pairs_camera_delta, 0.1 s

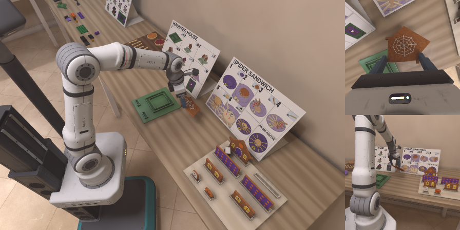R 47 -81 1032, 22 59 78, 19 76 -62, 88. Base. Camera 912, -5 -62 -78

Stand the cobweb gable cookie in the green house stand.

position x=-11 y=-27 z=-1 rotation rx=+1.4 ry=-10.0 rz=+0.1 grip=-10
